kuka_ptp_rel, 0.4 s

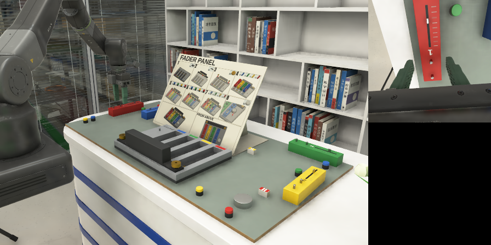R joints -38 62 63 0 55 38, 591 337 72, 0 0 -100, 0 -100 0, 56. Torso joints 449. Base. Camera -119 -880 465, 62 70 -34, 75 -67 -1

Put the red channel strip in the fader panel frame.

PTP_REL {A1 0.98, A2 1.97, A3 -3.12, A4 0.00, A5 1.16, A6 -0.98}
